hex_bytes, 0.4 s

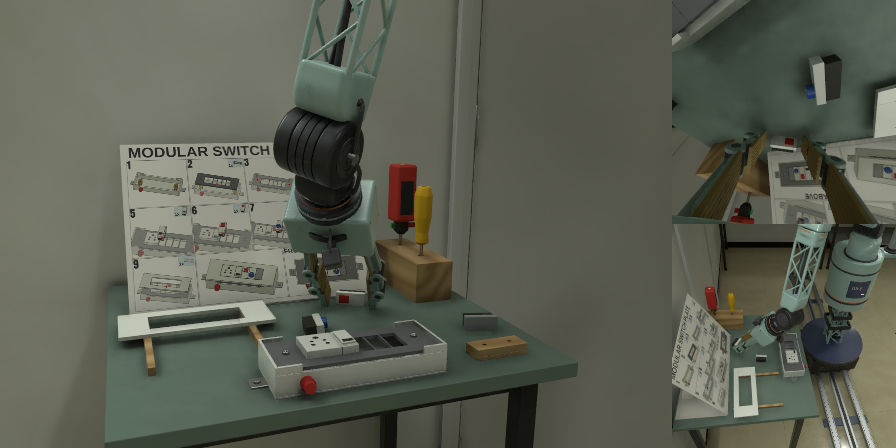R 23 314 963, 13 76 63, -98 0 20, 69. Camera 344, 0 20 98, 100 -1 0

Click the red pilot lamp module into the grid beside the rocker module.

7FF800801800800800C8E
